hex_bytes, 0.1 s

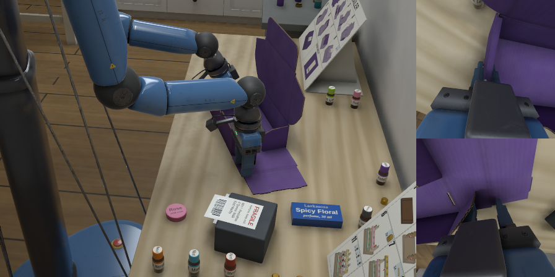R 110 830 1039, 0 100 0, 24 0 -97, 45. L 101 826 1356, 43 90 11, 26 0 -97, 13. Base. Camera 851, 1 58 81, 100 -2 0

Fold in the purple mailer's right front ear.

8967617FD800800800844800800800800800800FFF800800800
